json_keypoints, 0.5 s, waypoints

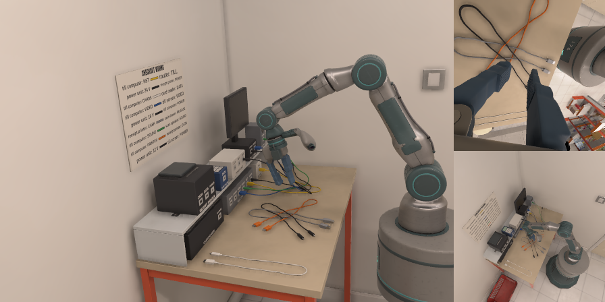R 480 85 975, -30 -1 -95, -95 -2 30, 34. Base. Camera -43 1478 1594, 46 -83 -31, -88 -46 -8
{"arm": {"points": [515.4, 86.9, 1090.0, 505.5, 86.0, 967.4, 453.8, 84.9, 983.6]}, "base": [0.0, 0.0, 0.000]}

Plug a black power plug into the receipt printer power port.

{"arm": {"points": [438.0, 188.4, 1024.4, 419.3, 173.5, 903.8, 379.8, 143.7, 925.8]}, "base": [0.0, 0.1, 0.000]}
